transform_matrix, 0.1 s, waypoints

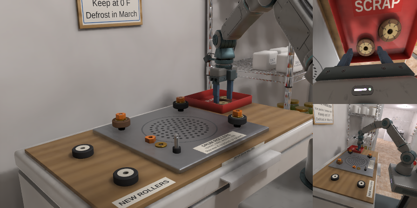R 596 -299 57, 1 0 -100, 0 -100 0, 70. Camera -137 674 381, 73 -63 -27, -66 -75 -4
matrix: 1.000 -0.004 0.007 0.596 -0.004 -1.000 -0.001 -0.299 0.007 0.001 -1.000 0.057; gripper: 0.070

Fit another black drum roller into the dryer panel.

matrix: 1.000 0.001 0.000 0.571 0.001 -1.000 -0.002 -0.237 0.000 0.002 -1.000 0.097
